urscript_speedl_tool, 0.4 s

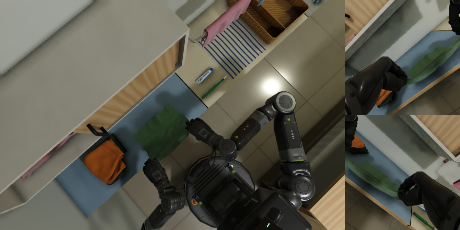R 85 1046 61, -25 94 21, -73 -33 60, 0, tips 16 43 122, 21 56 125, 4 56 124, -13 52 122, -28 54 109. L -77 1047 -84, -19 94 27, 54 33 -78, 0, tips 15 -40 123, 20 -51 126, 3 -45 124, -13 -47 121, -28 -49 109. Base. Camera 1179, 0 99 12, 100 0 0

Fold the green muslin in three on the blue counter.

speedl(in_tool([-0.007, 0.020, -0.140, 0.11, 0.00, 0.00]), a=5) # right
rq_move(254) # right
set_thumb([0.000, 0.000, 0.000]) # right
set_index([0.000, 0.000, 0.000]) # right
set_middle([0.000, 0.000, 0.000]) # right
set_ring([0.000, 0.000, 0.000]) # right
set_little([0.000, 0.000, 0.000]) # right
speedl(in_tool([0.013, -0.023, -0.138, -0.12, -0.01, 0.00]), a=5) # left
rq_move(254) # left
set_thumb([0.000, 0.000, 0.000]) # left
set_index([0.000, 0.000, 0.000]) # left
set_middle([0.000, 0.000, 0.000]) # left
set_ring([0.000, 0.000, 0.000]) # left
set_little([0.000, 0.000, 0.000]) # left
set_base([0.000, 0.000, 0.000])
